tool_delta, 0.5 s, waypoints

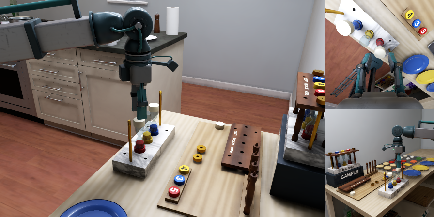R -60 322 662, 0 100 -1, 34 0 -94, 43. Base. Camera 488, 1 43 90, 100 -1 0

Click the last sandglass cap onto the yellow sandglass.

R589477486501500507500
